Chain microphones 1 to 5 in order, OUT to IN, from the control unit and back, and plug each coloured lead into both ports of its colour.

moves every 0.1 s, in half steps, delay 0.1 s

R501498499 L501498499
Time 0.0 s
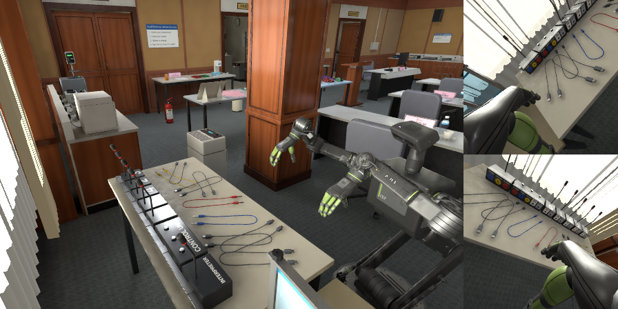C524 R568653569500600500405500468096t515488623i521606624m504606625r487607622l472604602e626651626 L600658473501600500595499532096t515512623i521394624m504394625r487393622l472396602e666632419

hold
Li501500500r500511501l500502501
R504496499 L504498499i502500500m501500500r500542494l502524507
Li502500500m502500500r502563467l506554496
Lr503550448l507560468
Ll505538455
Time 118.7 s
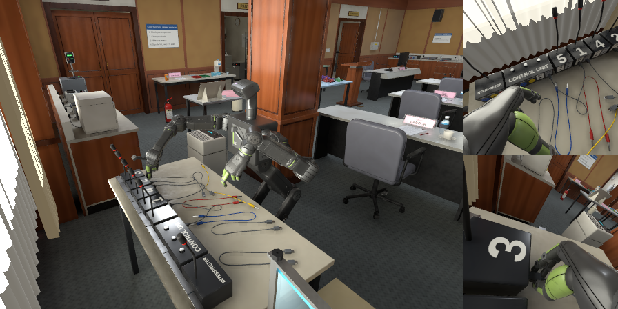C524 R368699616482598499475496597007t512533625i526554626m503556625r490542556l478541551e416627654 L500641510507587549577465553096t515512623i523394624m506394625r490460566l479461560e579633508

R487498484
R483498480
R479498476t507535484i493478491m498481491
R482498476
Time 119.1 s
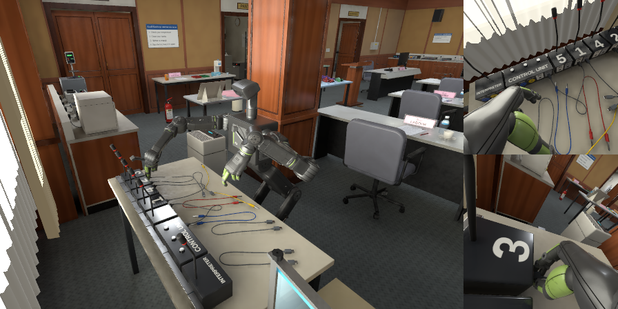C524 R367699616484599501476495597007t513536624i526556627m507559626r490542556l478541551e417628651 L501641511506587549577465553096t515512623i523394624m506394625r490460566l479461560e579633508

R482496479
R482500479m497478489
R483502480
R493502493
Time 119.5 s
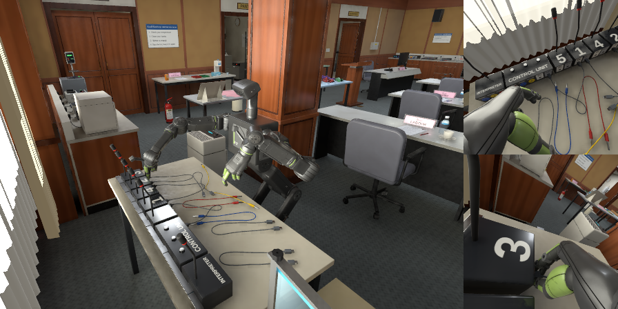C524 R367699615484599502477494597007t512537624i527557627m507560627r490542556l478541551e417629650 L501641511506587549577465553096t515512623i523394624m506394625r490460566l479461560e579633508

R503500509
R506500511
R508500509
R510500507
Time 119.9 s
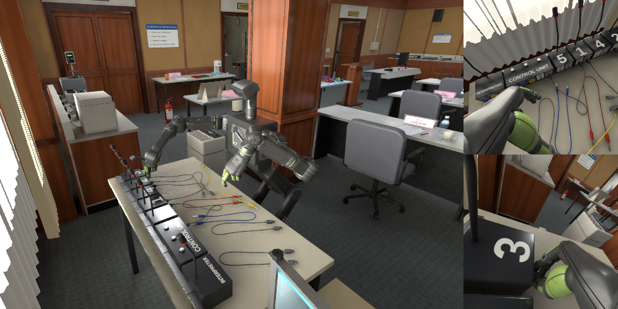C524 R367699616482598500475496597007t512535625i526556627m506558626r490542556l478541551e415626654 L500641510507587549577465553096t515512623i523394624m506394625r490460566l479461560e579633508

R508500506t507536483
hold
hold
R501500504t506536483m498481490
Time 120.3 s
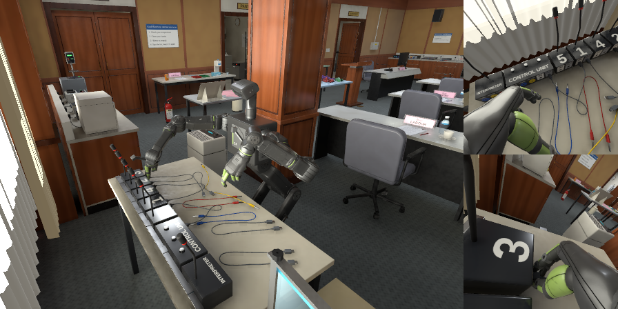C524 R367699616481598499475496597007t513534625i526555627m507557626r490542556l478541551e415626655 L500641510507587549577465553096t515512623i523394624m506394625r490460566l479461560e580633508

R499500501t504525490i495487495m499490494r500500502l500500501
Rt503502497i498505498m499507498r500499503l501498505
R500496503t502485499i498519499m500518499r500498508
R508478509t502482500i499520499m500519500r500499505l501498507
